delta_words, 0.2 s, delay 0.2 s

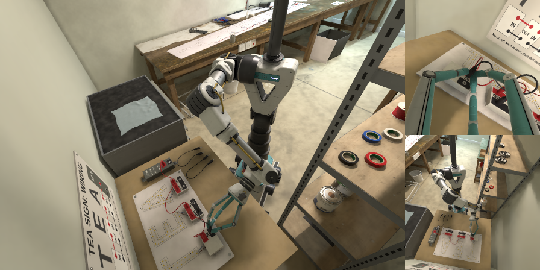R -52 766 237, -71 37 -60, -63 4 78, 6, tips 0 -15 199, 5 6 198, -4 5 198. Base. Camera 835, -8 72 69, 99 11 0

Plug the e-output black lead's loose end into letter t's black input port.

R down 4 away 2 tipaway 5 ccw 1 tipright 3 close 6t500512497i491492496m510491495 B500500500
